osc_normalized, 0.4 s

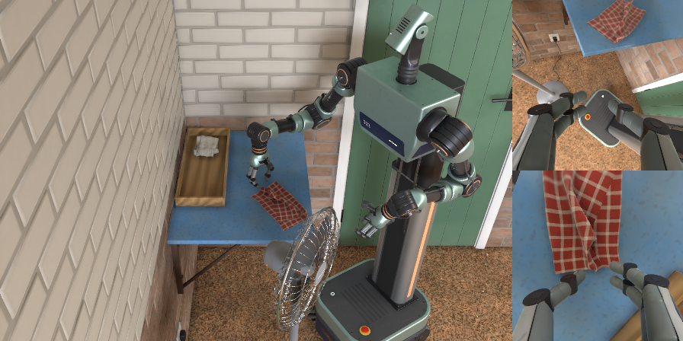R 396 -357 890, -1 6 -100, 100 9 -1, 34, tips 0 -26 145, 12 25 147, -12 25 146. L 249 103 941, 17 -54 -83, -80 -56 20, 30, tips 0 24 146, 12 -23 147, -12 -23 147. Base. Camera 1284 1107 2322, -40 -67 -63, -86 51 -1

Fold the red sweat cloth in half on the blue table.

[0.024, 0.021, 0.045, -0.076, -0.017, 0.000, 0.46, 0.000, 0.000, 0.000, 0.000, 0.000, 0.000, 0.000, 0.000, 0.000, 0.000, 0.002, 0.000, 0.000, 0.000, 0.000, 0.53, 0.000, 0.000, 0.000, 0.000, 0.000, 0.000, 0.000, 0.000, 0.000, 0.000, 0.000, 0.000]
